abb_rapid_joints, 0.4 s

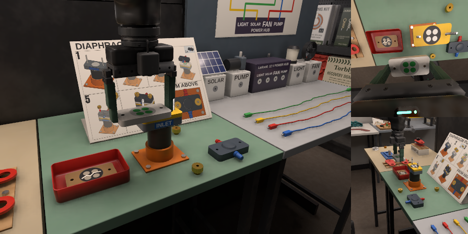R joints -84 34 73 0 73 36, 180 522 170, 0 0 -100, 74 -67 0, 103. Torso joints 430. Camera -204 329 340, 87 29 -40, 32 -95 1
MoveAbsJ [-84.0,33.9,72.7,0.0,73.0,36.2], vmax, fine, tool0;
g_MoveTo 102.8;
Set_torso [430.2];

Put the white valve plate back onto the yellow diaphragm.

MoveAbsJ [-76.1,36.1,64.6,0.0,79.1,28.3], vmax, fine, tool0;
g_MoveTo 93.0;
